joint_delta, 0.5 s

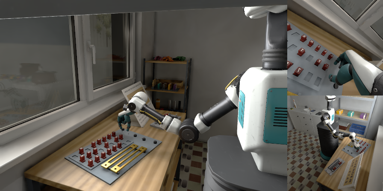R joints 42 5 78 -5 -80 14, 640 -295 82, -1 0 -100, 96 -29 -1, 22, tips 15 21 124, 15 72 126, 7 43 74, -10 40 66, -21 39 60. Torso joints 287. Base. Camera 217 627 544, 30 -92 -25, -95 -32 2

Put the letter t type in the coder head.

R578362339359573565499t500500500i500500500m500500500r500500500l500500500 B500500500
